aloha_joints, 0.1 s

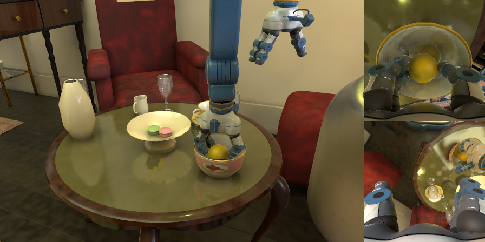R joints -11 51 9 96 -39 46 -42, 485 -30 297, 0 0 -100, 0 100 0, 115, tips 0 -72 116, 15 70 117, -15 70 117. L joints -2 73 -16 97 -24 10 57, 446 162 68, 0 0 -100, -81 -59 0, 45, tips 0 34 116, 16 -30 117, -16 -37 117. Torso joints 63. Camera -144 478 488, 84 -30 -45, -35 -94 -3
[-0.036, 1.275, -0.272, 1.697, -0.417, 0.182, 1.000, 0.39, 0.000, 0.034, 0.116, 0.016, -0.030, 0.117, -0.016, -0.037, 0.117, -0.192, 0.898, 0.165, 1.682, -0.681, 0.809, -0.732, 1.00, 0.000, -0.072, 0.116, 0.015, 0.070, 0.117, -0.015, 0.070, 0.117, 0.063]

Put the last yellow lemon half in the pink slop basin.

[-0.042, 1.252, -0.272, 1.716, -0.415, 0.187, 0.998, 0.39, 0.000, 0.033, 0.116, 0.015, -0.030, 0.117, -0.016, -0.036, 0.117, -0.192, 0.897, 0.165, 1.682, -0.681, 0.809, -0.732, 1.00, 0.000, -0.072, 0.116, 0.015, 0.070, 0.117, -0.015, 0.070, 0.117, 0.063]
